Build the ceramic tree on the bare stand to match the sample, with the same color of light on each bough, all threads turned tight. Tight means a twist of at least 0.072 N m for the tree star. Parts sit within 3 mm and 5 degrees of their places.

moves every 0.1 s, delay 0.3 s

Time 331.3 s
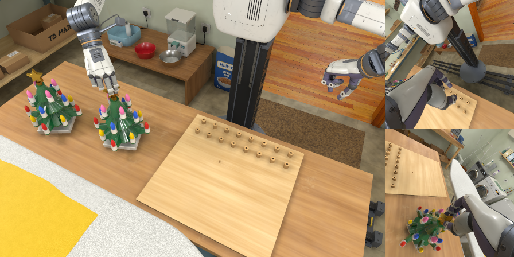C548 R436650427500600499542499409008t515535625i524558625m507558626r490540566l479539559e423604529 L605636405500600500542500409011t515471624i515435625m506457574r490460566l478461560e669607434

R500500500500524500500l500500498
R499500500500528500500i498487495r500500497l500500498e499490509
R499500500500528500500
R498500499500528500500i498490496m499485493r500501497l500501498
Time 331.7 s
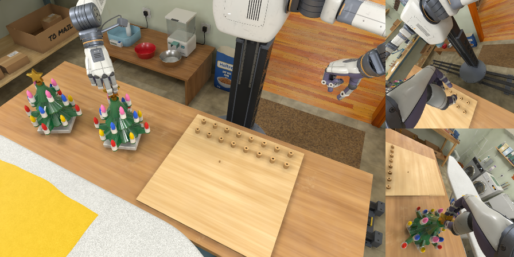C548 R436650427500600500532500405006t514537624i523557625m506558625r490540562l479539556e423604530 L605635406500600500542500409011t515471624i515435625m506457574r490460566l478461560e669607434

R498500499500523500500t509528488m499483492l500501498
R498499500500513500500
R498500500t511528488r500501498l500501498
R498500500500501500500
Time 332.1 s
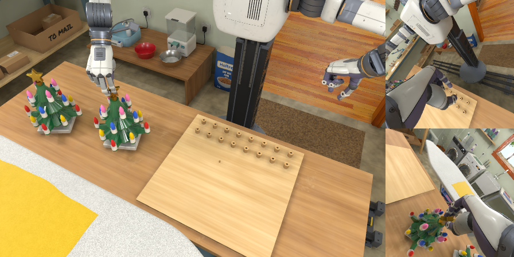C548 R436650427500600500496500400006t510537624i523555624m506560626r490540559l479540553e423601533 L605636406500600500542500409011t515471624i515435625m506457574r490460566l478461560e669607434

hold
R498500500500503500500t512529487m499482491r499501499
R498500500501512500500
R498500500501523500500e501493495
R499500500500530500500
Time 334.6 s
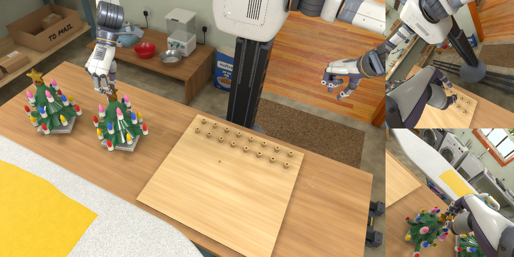C548 R435650427499600500467499406007t515537625i524558625m505559625r490543556l478541551e423599531 L605635406500600500542500409011t515471624i515435625m506457574r490460566l478461560e669606434

Rt500491500m502509500r500498506l500499503
Ri500504500m502503500r500500505l501498506
Rr500500503l500499503
Rr500500502l500500503
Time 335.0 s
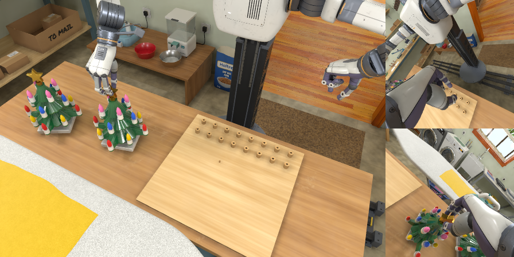C548 R436650427500600500467500406020t515531625i523565625m504566626r490542557l478541552e423599531 L605636405500600500542500409011t515471624i515435625m506457574r490460566l478461560e669606434

R500498500r500500502l500500502
R500491500r500500502
R501481501r500500502e501490501
R507471506l501500501
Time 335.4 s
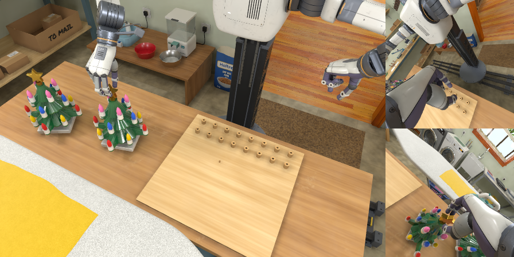C548 R435650427500600500467500406029t515525625i523569625m506569626r490541562l478540557e423599531 L605635406500600500542500409011t515471624i515435625m506457574r490460566l478461560e669606434

R516466513r500499501
R527469522r500499501
R534477528l500499501
R536485529r500500501
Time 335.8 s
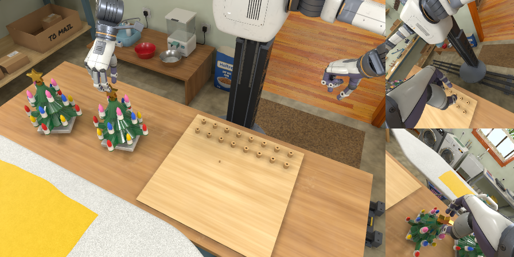C548 R436644428500600500467500406029t515525625i523569625m506569626r490541565l478540558e423596532 L605636405500600500542500409011t515471624i515435625m506457574r490460566l478461560e669606434

R531489526e500493513
R519494516
R508497507
hold
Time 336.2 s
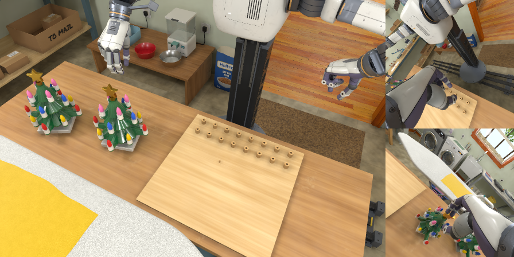C548 R448634437499600499467499406029t515525625i523569625m506569626r490540566l479539560e423593537 L605635406500600500542500409011t515471624i515435625m506457574r490460566l478461560e669606434

hold
hold
hold
hold
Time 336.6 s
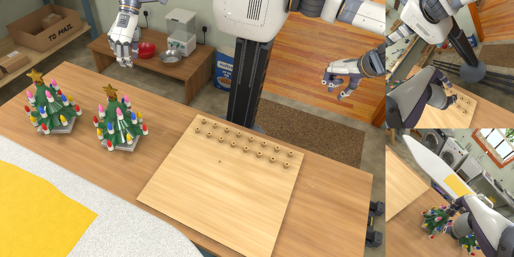C548 R453632441500600500467499406029t515525625i523569625m506569626r490540566l479539560e423592539 L605635406500600500542500409011t515471624i515435625m506457574r490460566l478461560e669607434

hold
hold
hold
hold
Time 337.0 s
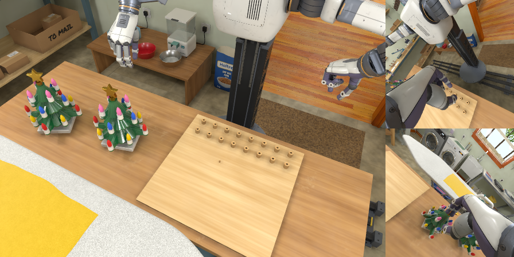C548 R453632441500600500467500406029t515525625i523569625m506569626r490540566l479539560e423592539 L605635406500600500542500409011t515471624i515435625m506457574r490460566l478461560e669607434

hold
hold
hold
hold
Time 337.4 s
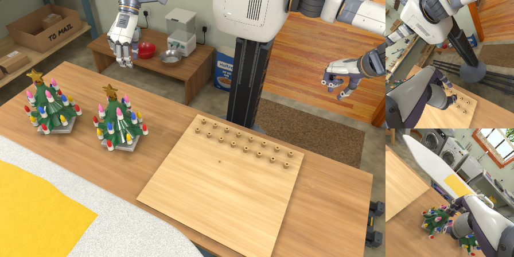C548 R453632441500600500467500406029t515525625i523569625m506569626r490540566l479539560e423592539 L605635406500600500542500409011t515471624i515435625m506457574r490460566l478461560e669607434

done
